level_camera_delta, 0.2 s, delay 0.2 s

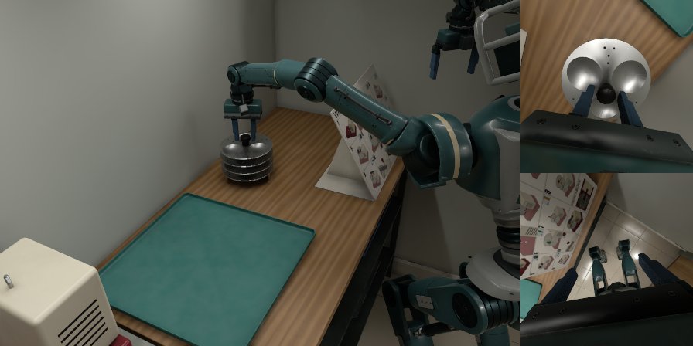R 532 482 1218, 0 100 0, 97 0 22, 110. L -80 665 1216, 0 100 0, -99 0 14, 42. Base. Camera 809, -3 55 83, 100 5 0

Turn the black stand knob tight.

R500500500 L500501500500500500459 B500500500
